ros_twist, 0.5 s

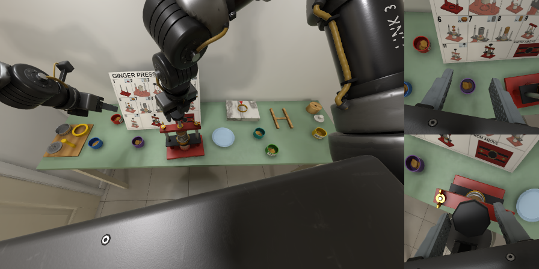R 445 4 276, 23 11 -97, 41 -91 0, 62. L 529 255 278, 48 -22 -85, -42 -91 0, 53. Base. Camera 117 -15 648, 51 -11 -85, -21 -98 0

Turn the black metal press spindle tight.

right_twist: {linear: {x: -0.001, y: 0.000, z: -0.002}, angular: {x: -0.20, y: 0.42, z: 0.00}}
right_gripper: {position: 0.062}
left_twist: {linear: {x: 0.000, y: 0.000, z: 0.000}, angular: {x: 0.00, y: 0.00, z: 0.00}}
left_gripper: {position: 0.053}
cmd_vel: {linear: {x: 0.000, y: 0.000}, angular: {z: 0.000}}
